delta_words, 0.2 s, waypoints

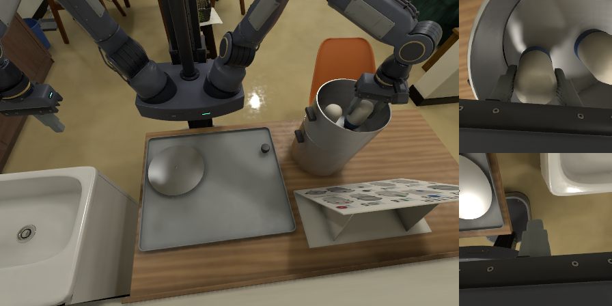R -447 444 338, 0 100 0, -99 0 -12, 0. L 407 492 436, 0 100 1, -97 0 25, 49. Base. Camera 735, 1 86 51, 100 -1 0

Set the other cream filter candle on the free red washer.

R right 0 tipaway 0 open 1 L left 1 down 1 cw 29 tipleft 1 close 6 B500500500
